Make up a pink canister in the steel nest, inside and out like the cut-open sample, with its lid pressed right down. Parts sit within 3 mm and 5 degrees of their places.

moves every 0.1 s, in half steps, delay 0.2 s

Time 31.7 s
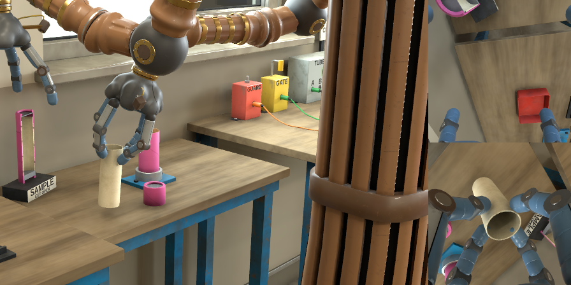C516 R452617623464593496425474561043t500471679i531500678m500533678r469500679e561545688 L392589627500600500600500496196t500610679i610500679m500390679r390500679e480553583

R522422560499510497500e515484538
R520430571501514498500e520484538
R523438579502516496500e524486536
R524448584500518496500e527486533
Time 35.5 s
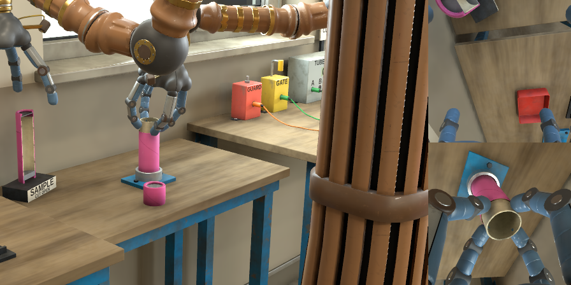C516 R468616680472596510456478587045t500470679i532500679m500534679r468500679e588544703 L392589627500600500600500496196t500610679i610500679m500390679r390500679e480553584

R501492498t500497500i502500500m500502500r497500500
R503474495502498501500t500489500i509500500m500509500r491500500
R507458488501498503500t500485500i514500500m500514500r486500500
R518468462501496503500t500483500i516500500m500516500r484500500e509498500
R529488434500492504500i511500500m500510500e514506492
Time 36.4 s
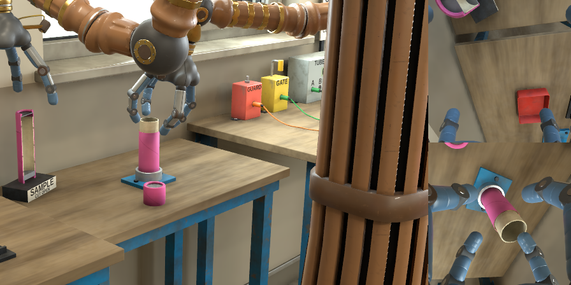C516 R472611668468594508452476584084t500449679i551500679m500552679r449500679e591545701 L392589627500600500600500496196t500610679i610500679m500390679r390500679e480553583

R514572425498478508500m503490500
R507580424494476506500m505473499
R503558429494478506500m513457498
R505544432494480503500m521443498
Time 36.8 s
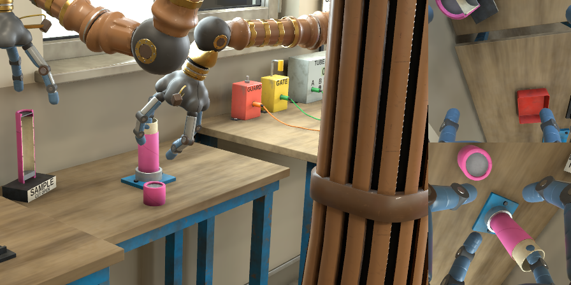C516 R476622655459591509446468578117t500448679i552500679m486585679r449500679e595547699 L392589628500600500600500496196t500610679i610500679m500390679r390500679e480553584

R506534439492482498500m527431497
Rm530420494
Rm533412490
Rm535412488
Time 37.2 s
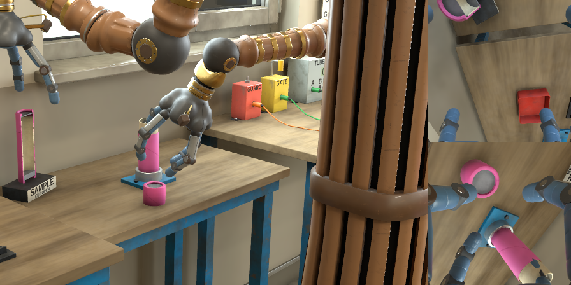C516 R476628652452587508445463575133t500448679i552500679m476600673r449500679e597548697 L393589629500600500600500496196t500610679i610500679m500390679r390500679e480553584

Rm537412487
Rm540413487
Rm542413486
Rm545414486
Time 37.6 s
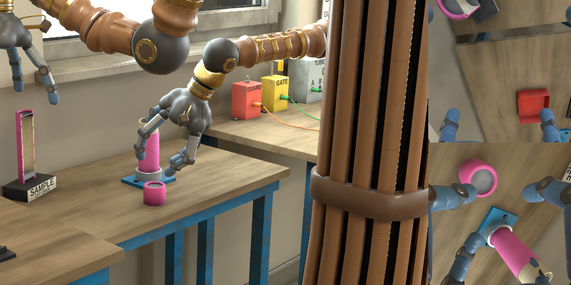C516 R475628652452587509445462575130t500448679i552500679m475597673r449500679e597548697 L392589628500600500600500496196t500610679i610500679m500390679r390500679e480553584

Rm547413485
Rm549413485
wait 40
R505520453
R507514467
R504512480m548415484
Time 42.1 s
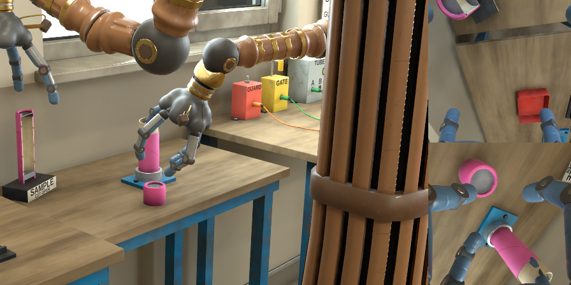C516 R475628652452587509445462575130t500448679i552500679m475597673r449500679e597548697 L392589628500600500600500496196t500610679i610500679m500390679r390500679e480553583

R503510486
R505502487
R507496488
R505494491
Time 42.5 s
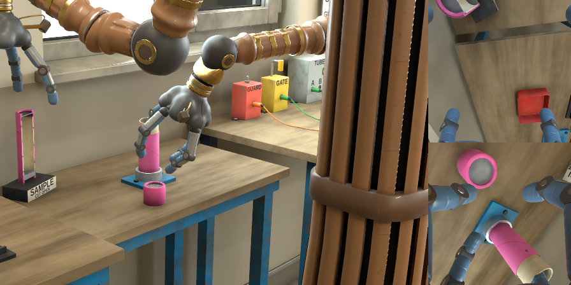C516 R475627656453588507443464574110t500448679i552500679m479578678r449500679e598546701 L392589628500600500600500496196t500610679i610500679m500390679r390500679e480553583

R504492493
R503488495
R501484498m531451477
R501482498m527456477
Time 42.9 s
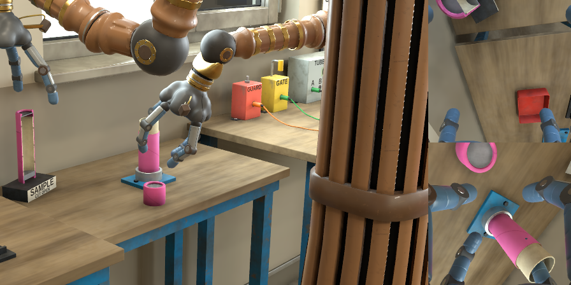C516 R476626662455589504442467574094t500448679i552500679m494562680r449500679e599543705 L392589628500600500600500496196t500610679i610500679m500390679r390500679e480553583

R502480501e492476527
R500480504m522466479
R499484506m520470480
R499490502m518475482
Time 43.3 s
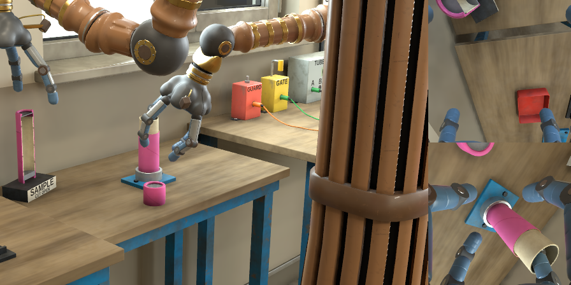C516 R476624668456590503440468574075t500448679i552500679m509543677r449500679e599540710 L392588628500600500600500496196t500610679i610500679m500390679r390500679e481553583

Rm515479485
Rm513482487
Rm512485488
Rm511488490
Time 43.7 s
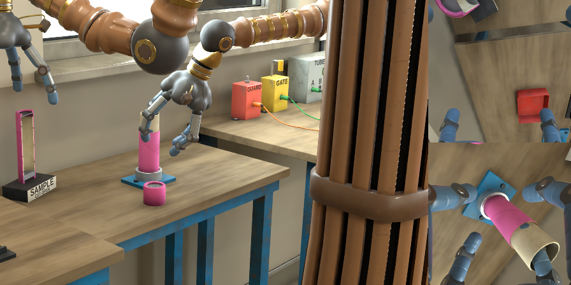C516 R476622671456590504439466572069t500448679i552500679m513537675r449500679e599538712 L392589627500600500600500496196t500610679i610500679m500390679r390500679e480552583

Rm509490491
Rm508492493
Rm507493494
Rm506494496
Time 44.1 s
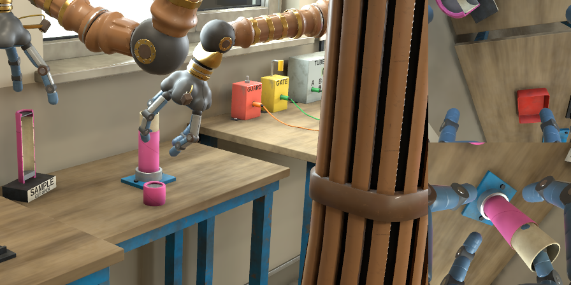C516 R476622671456589504439466572071t500448679i552500679m513538675r449500679e599538712 L392589628500600500600500496196t500610679i610500679m500390679r390500679e480552583

Rm505495497
Rm503497498
Rm502498499
Rm501500500
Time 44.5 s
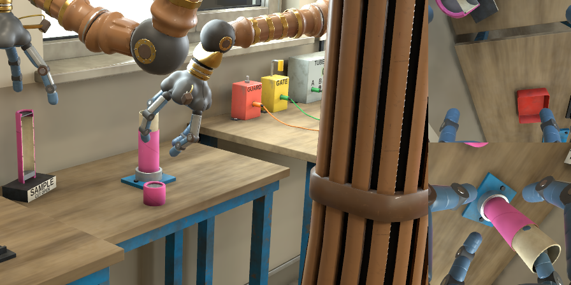C516 R476622670456590503439467572074t500448679i552500679m512542675r449500679e599538712 L392589628500600500600500496196t500610679i610500679m500390679r390500679e480552583

R499498497497498501500m500501500
Rm499502501
Rm498502501
R502498501m498503502
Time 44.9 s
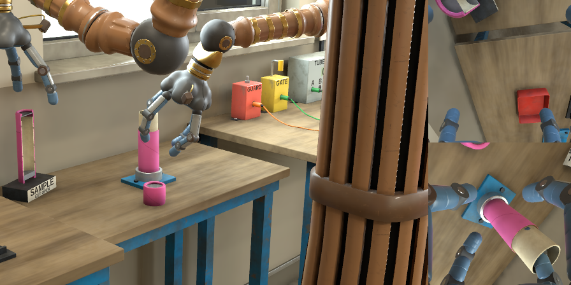C516 R476622669455589502438468572077t500448679i552500679m510544676r449500679e599537712 L392589627500600500600500496196t500610679i610500679m500390679r390500679e480552583

Rm497503502
Rm493504502
Rm493504501
hold
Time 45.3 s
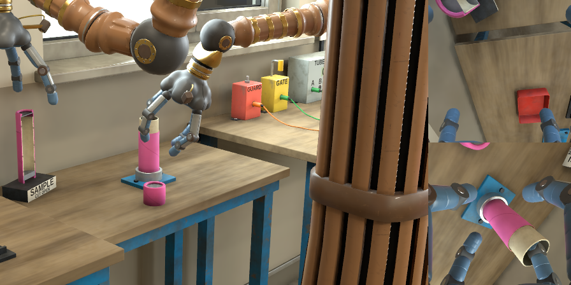C516 R476622669455589501438468572080t500448679i552500679m507548678r449500679e599537713 L392589627500600500600500496196t500610679i610500679m500390679r390500679e480552583

hold
hold
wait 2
R501480503
R501458507
